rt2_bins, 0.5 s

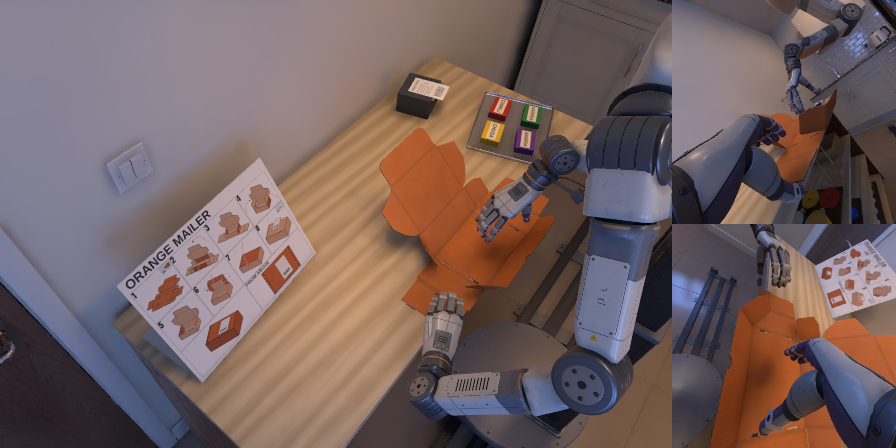R 231 14 84, -2 -8 -100, 43 90 -8, 96, tips 15 -13 123, 21 106 124, 4 106 125, -12 107 122, -29 104 102. L 211 297 40, 27 -67 -69, -26 64 -72, 79, tips 15 0 124, 21 -94 125, 4 -93 125, -12 -94 122, -28 -94 107. Base. Camera 54 896 1103, 40 -48 -78, -77 -64 0

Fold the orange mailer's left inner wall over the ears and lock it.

0 112 138 133 128 152 59 0 128 128 128 128 128 128 128 128 128 128 128 128 128 128 128 128 128 128 128 128 128 45 128 128 128 128 128 128 128 128 128 128 128 128 128 128 128 128 128 128
